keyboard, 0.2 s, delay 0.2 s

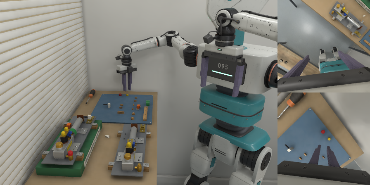R -79 595 1558, 0 100 -1, 79 0 61, 27. L 303 340 891, 0 100 0, -65 0 76, 128. Base. Camera 664, 0 37 93, 100 0 0

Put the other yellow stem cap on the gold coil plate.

R> a1 f10 w8 e2
